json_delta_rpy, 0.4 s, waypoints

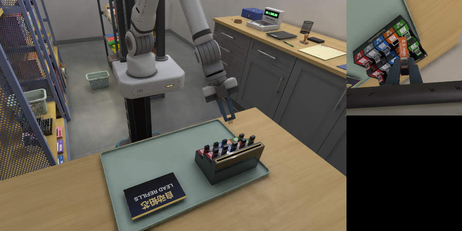R 609 165 1024, 54 19 -82, 28 88 39, 15. Base. Camera 1066 -228 1460, -73 30 -61, 36 93 2

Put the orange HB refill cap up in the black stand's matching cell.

{"arm": {"position": {"x": 22.9, "y": 4.6, "z": 14.2}, "rotation": {"roll": -15.5, "pitch": -16.0, "yaw": 9.6}, "grip": 0.11}}
